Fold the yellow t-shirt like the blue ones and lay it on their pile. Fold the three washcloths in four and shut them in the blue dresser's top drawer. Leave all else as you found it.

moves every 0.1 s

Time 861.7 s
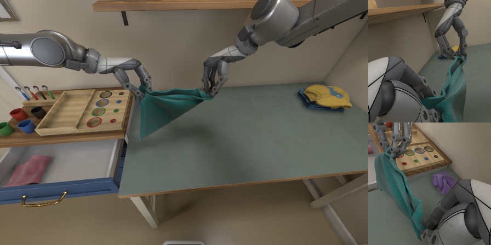C546 R522572351490594467433518572001t518547632i517564635m506564636r489554630e597478294 L468572351544589489427529438004t517458635i526436637m506440637r489448632e364517285 E500546

Rt503529484 L496499499505502493500
Rt503529484 L497500498505503493500
Rt503529484 L497500498505502493500
Rt503529484 L497499499504502494500
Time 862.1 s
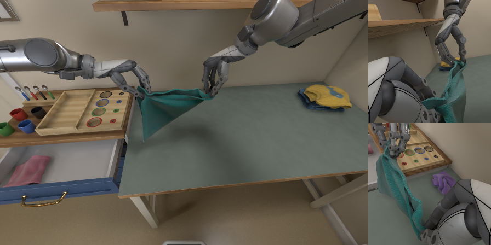C546 R522572351490594467433518572001t518547632i517564635m506564636r489554630e597478294 L467572351553585494428540443004t517458635i526437637m506440637r489448632e360523282 E500546

Rt503529484 L497499498504502494500
Rt503529484 L497499498505503493500r500501500
Rt503529484 L497500499505503493500
Rt503529484 L497500499505502493500
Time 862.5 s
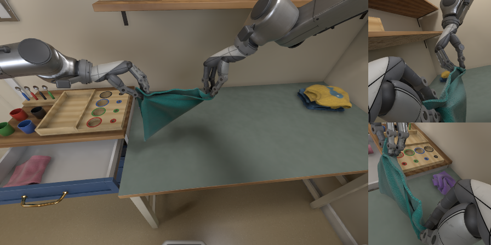C546 R522572351490594467433518572001t518547632i517564635m506564636r489554630e597479294 L467572351560580497431551449004t517458635i526437637m506439637r489449632e358531281 E500546

Rt503529484 L497500499505502493500
Rt503529484 L497499499505502493500
Rt503529484 L497499499505503494500
Rt503529484 L497499499505503494500e496531498
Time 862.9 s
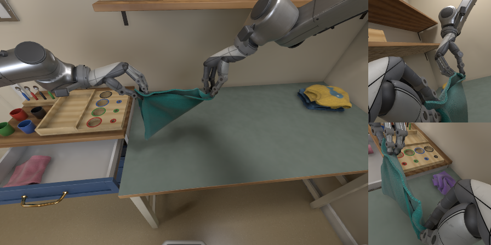C546 R522572351490594467433518572001t518547632i517564635m506563636r489554630e597479294 L466572351567574501434561455002t517458635i526440636m506440637r489449632e355540279 E500546

Rt503529484 L497499499504502494500
Rt503529484 L498500499503501496500
R501499498t503529484 L500500499501500498500
Rt503529484
